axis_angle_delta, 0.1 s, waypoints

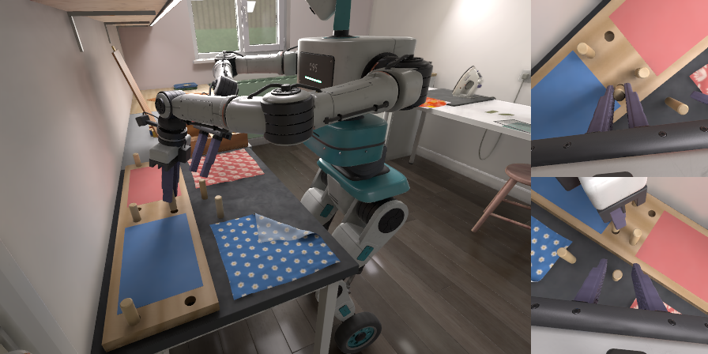R 504 -29 104, 46 26 -85, 50 -87 0, 45. L 594 43 80, 21 -11 -97, -47 -88 0, 18. Base. Camera 523 722 475, -26 -84 -49, -95 31 -3

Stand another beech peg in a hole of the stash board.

right position: 0.0 0.0 -3.4
left position: 0.0 0.1 -1.6; gripper: 1.4
base: 0.0 0.0 0.0
